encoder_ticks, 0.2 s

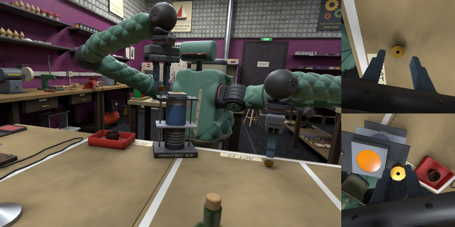R joints 110 18 -82 96 -69 101 -160, 682 102 243, -1 0 -100, 87 -49 -1, 24. L joints 131 78 -122 123 101 -92 132, 589 454 54, 0 0 -100, 100 -1 0, 44. Torso joints 460. Base. Camera 1277 449 280, -87 -45 -19, -47 88 4
3301,2258,1113,3138,1259,3200,233,24,3540,2933,658,3448,3196,996,3554,44,460,0,0,2048

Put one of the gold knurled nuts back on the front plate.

3299,2259,1112,3141,1258,3199,233,18,3540,2933,658,3448,3196,996,3554,44,460,0,0,2048
